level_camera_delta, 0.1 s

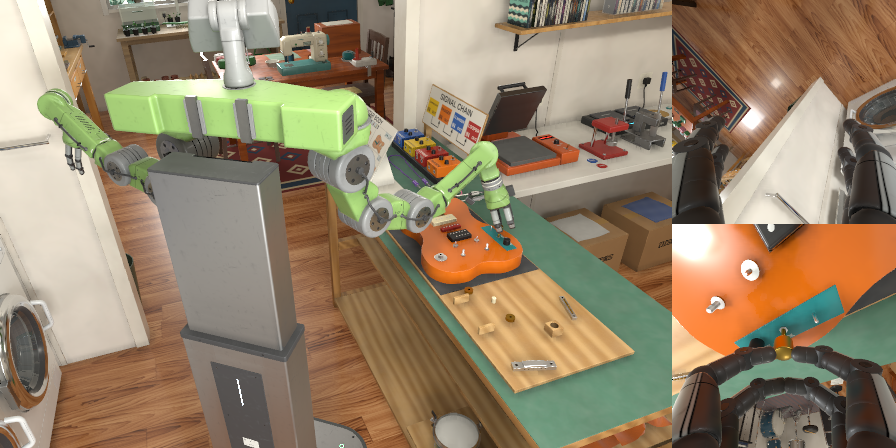R 487 864 1344, 36 93 -8, 21 1 98, 14, tips 19 -15 131, 18 15 131, -18 6 131, -18 -5 131. L -858 661 1596, -6 84 54, -47 45 -76, 126, tips 18 74 147, 18 -74 147, -18 -74 147, -18 74 147. Base. Camera 966, -3 52 85, 100 5 0

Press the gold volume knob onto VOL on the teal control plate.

R500505500500500500486t500510495i500484490m500485490r500515490 L500500500 B500500500
